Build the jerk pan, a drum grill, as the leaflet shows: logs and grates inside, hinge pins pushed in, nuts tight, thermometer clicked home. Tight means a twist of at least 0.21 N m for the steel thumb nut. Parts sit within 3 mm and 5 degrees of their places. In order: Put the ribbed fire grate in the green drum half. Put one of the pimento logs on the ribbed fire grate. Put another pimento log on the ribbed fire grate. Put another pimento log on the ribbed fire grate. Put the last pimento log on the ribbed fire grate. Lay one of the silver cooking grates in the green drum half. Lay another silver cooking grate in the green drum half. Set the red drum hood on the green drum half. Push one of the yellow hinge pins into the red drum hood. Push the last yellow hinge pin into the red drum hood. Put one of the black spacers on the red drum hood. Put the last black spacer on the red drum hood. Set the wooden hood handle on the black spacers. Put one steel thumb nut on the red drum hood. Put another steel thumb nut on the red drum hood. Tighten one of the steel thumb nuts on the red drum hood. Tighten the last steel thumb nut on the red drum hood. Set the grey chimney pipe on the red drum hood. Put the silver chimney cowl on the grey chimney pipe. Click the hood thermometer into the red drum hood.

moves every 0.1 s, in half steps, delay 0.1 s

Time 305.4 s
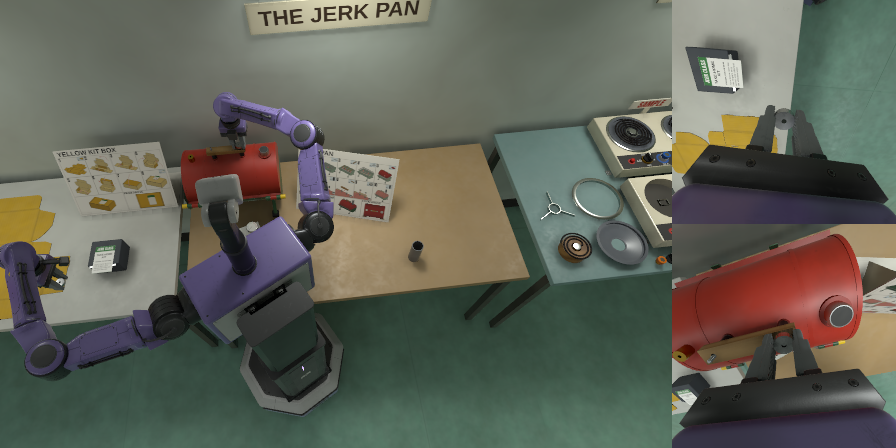C561 R404817511500600500599500485027e475753468 L273823369500600500502500400027e318773299

R500498500500642500500
R500498500500642500500e484470481
R500498500500642500500
R500498500500644500500
R500498500500644500500
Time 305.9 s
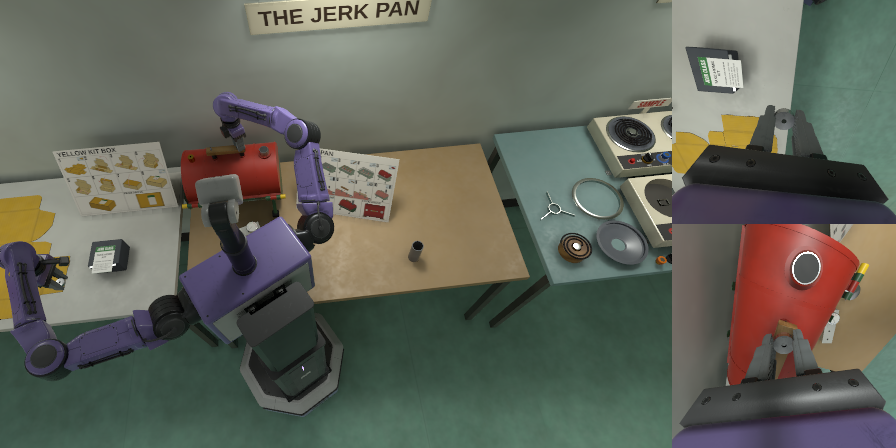C561 R404817511500600500542500409027e472747464 L273823369500600500502500400027e319773299

R500498500500644500500e475470477
R500498500500644500500
R500498500500642500500
R500498500500642500500
R500498500500642500500e468478472
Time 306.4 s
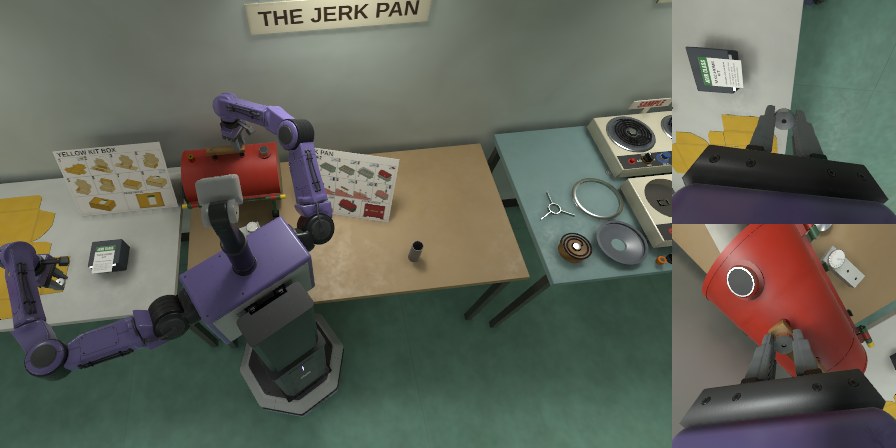C561 R404817511500600500447500415027e467741459 L273823369500600500502500400027e319773299

R500498500498644499500
R500498500498644499500
R500498500498640499500
R500498500500632500500
R500498500501610498500e474490479
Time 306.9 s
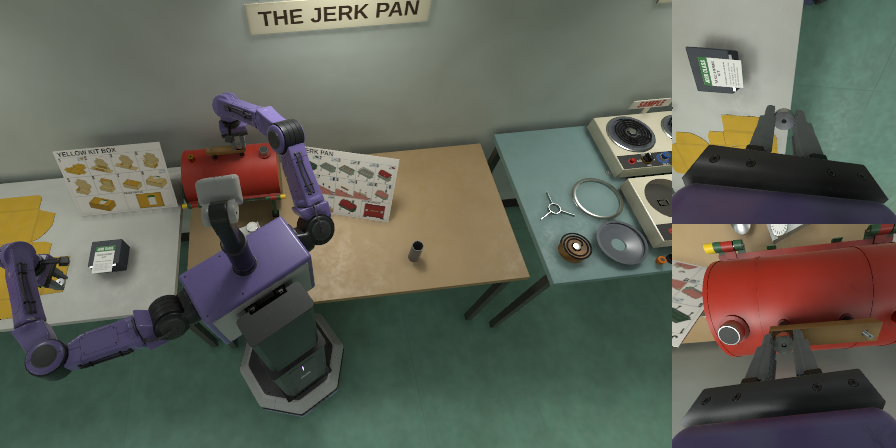C561 R404817511500600499400499497027e459737453 L273823369500600500502500400027e319773299

R500498500501586498500
R500498500501554498500
hold
hold
hold
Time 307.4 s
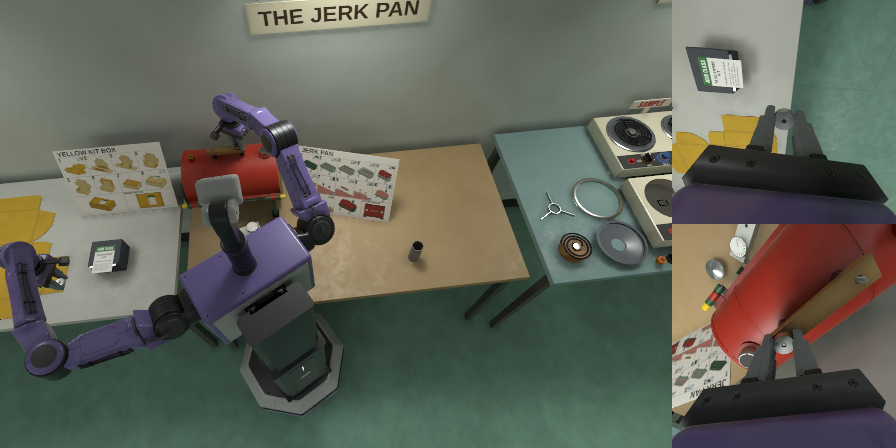C561 R404818511500600500410500543027e457736451 L273823369500600500502500400027e319773299

hold
R500498500500500500511
hold
hold
hold
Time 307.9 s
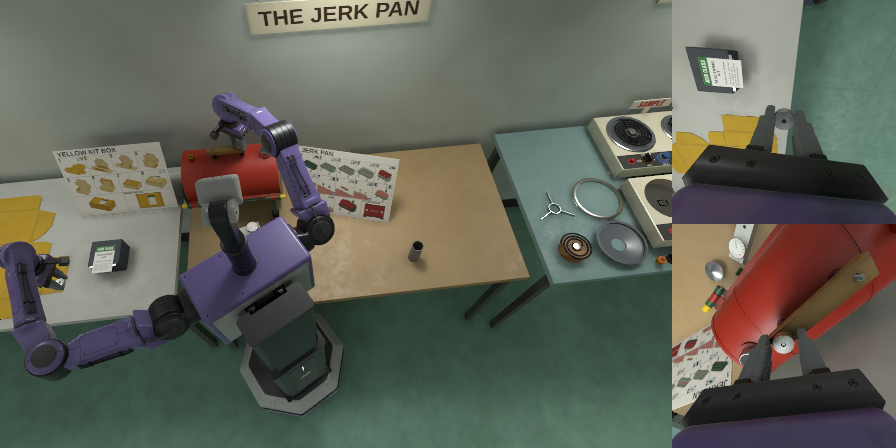C561 R403817511499600500410499544038e457736451 L273823369500600500502500400027e319773299

R502500501500496500500
R502500501500480500500
R502500501500458500500
R500500500500424500500
R500500500500398500500
R500500500500376500500
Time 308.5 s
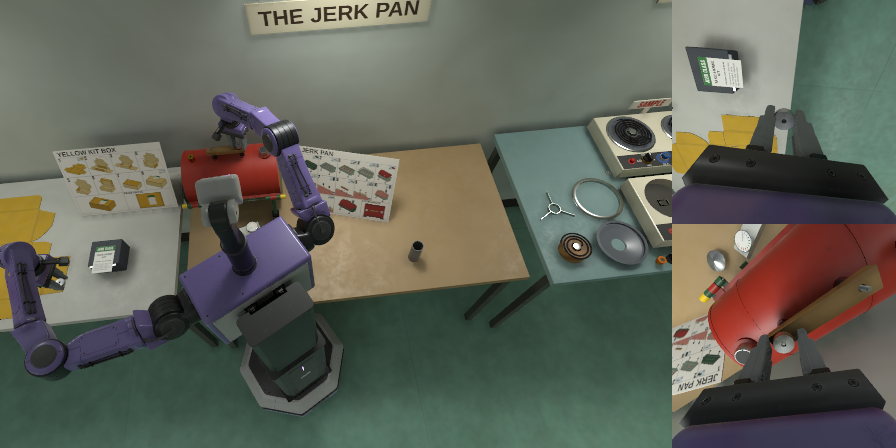C561 R404817511500600500402500520038e459737453 L273823369500600500502500400027e319773299

R502500501500364500500
R502500501500358500500e537520532
R502500501500354500500
R500500500500354500500
R500500500500354500500
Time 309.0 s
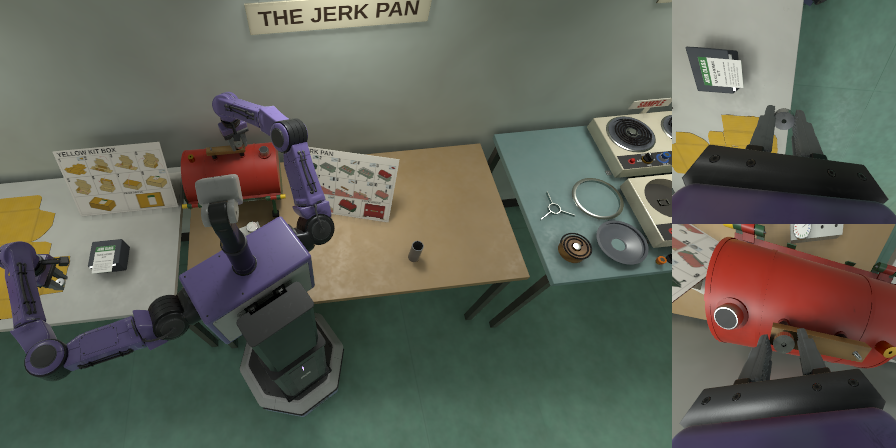C561 R404817511500600500426500432038e466741459 L273823369500600500502500400027e319773299

R500500500500356500500
R500500500500356500500e532532528
R500500500500356500500
R502500501500354500500
R502500501500354500500
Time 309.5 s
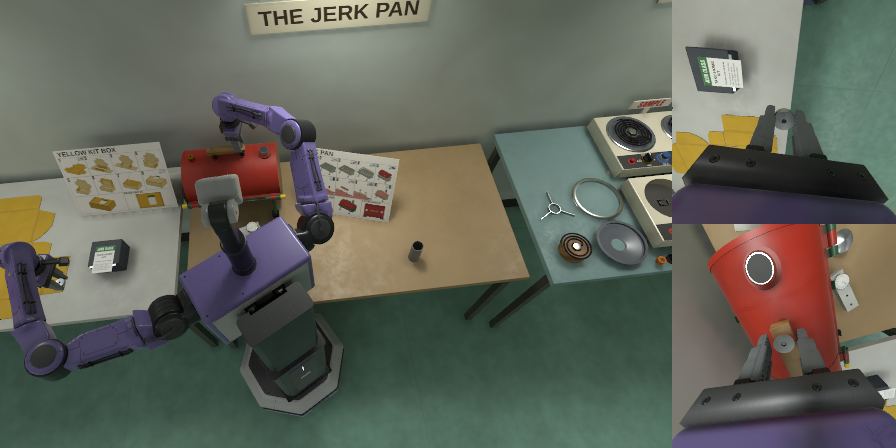C561 R404817511501600500517499402038e471747464 L273823369500600500502500400027e319773299

R502500501499354502500
R501500498499356502500
R501500498499356502500e520536521
R500500500500356500500
R500500500502356501500
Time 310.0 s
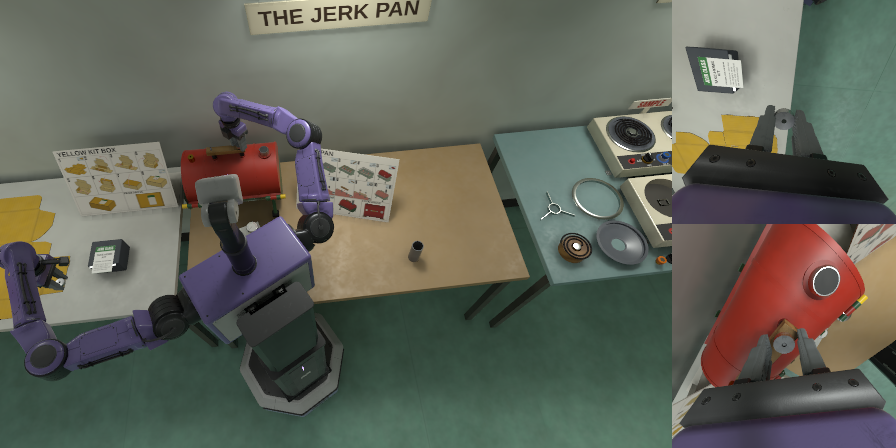C561 R404817511500600500592500462038e475753468 L273823369500600500502500400027e319773299

R500500500502358501500
R500500500500366500500e514532514
R500498500500386500500
R502500501500412500500
R502500501500446500500
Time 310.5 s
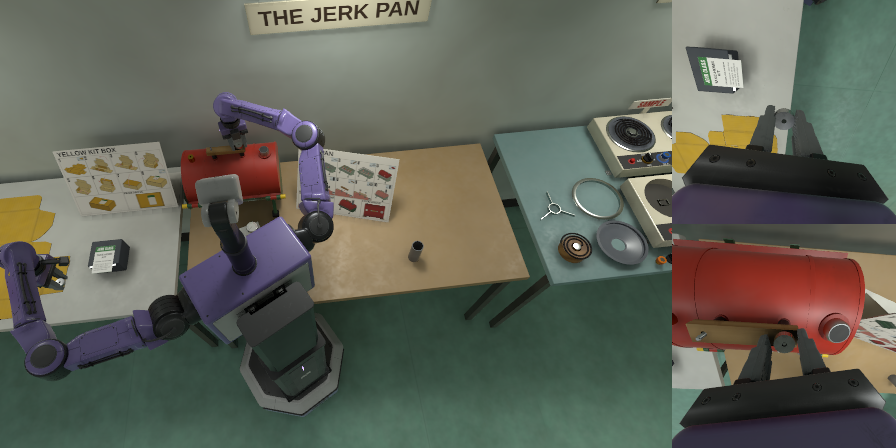C561 R404817511500600500587500550038e477759471 L273823369500600500502500400027e319773299

R500500500500472500500
hold
hold
hold
R500500500500500500462
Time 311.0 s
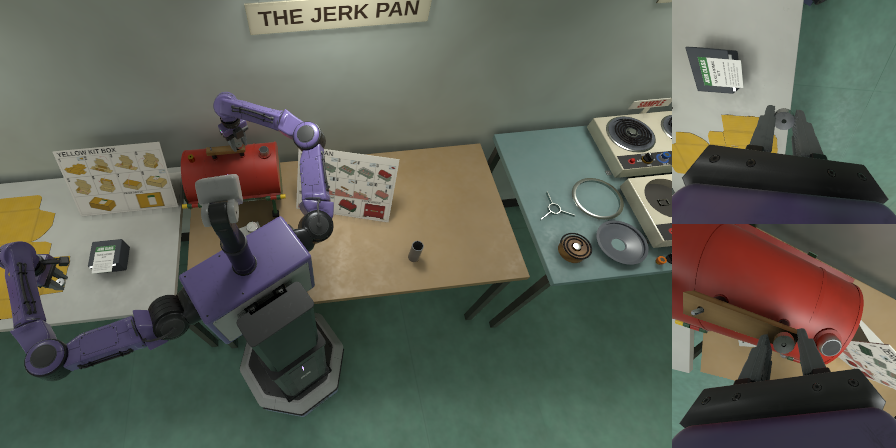C561 R404817511500600500577500564038e478760471 L273823369500600500502500400027e319773299

hold
hold
hold
R500500500500504500500
R500500500500520500500
R500500500500540500500
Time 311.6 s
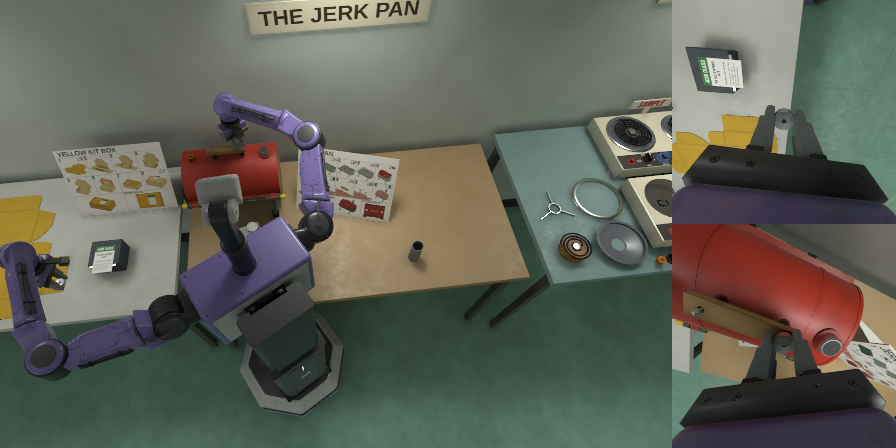C561 R404817511500600500577500564026e477759471 L273823369500600500502500400027e319773299

R500500500500570500500
R500500500500596500500e497482492
R500500500500618500500
R500500500500628500500
R500500500500634500500
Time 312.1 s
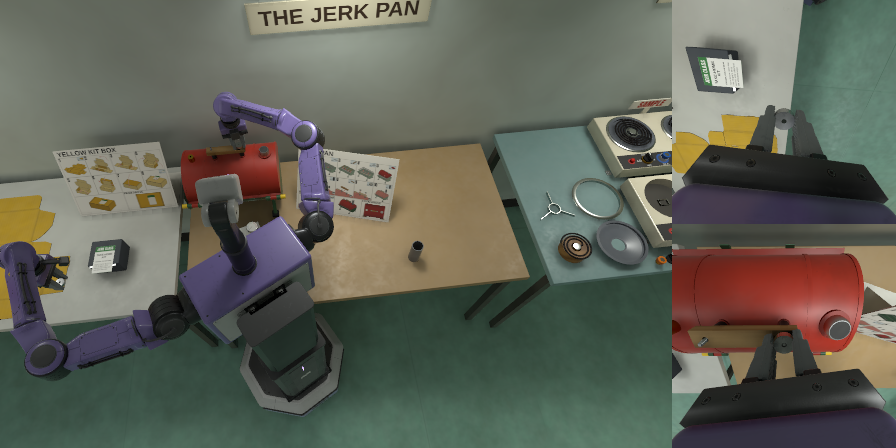C561 R404817511500600500599500513026e476755469 L273823369500600500502500400027e319773299

R500500500500636500500
R500500500500636500500e487472484
R500500500500636500500
R500500500500636500500
R500500500500636500500
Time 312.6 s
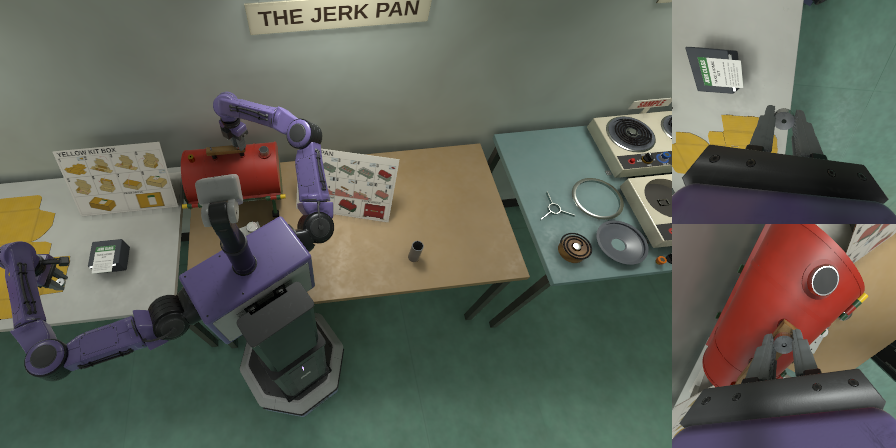C561 R404817511500600500570500428026e473749466 L273823369500600500502500400027e319773299

R500500500500636500500e480472479
R500500500501636498500
R500500500501632498500
R500500500500626500500
R500500500500606500500
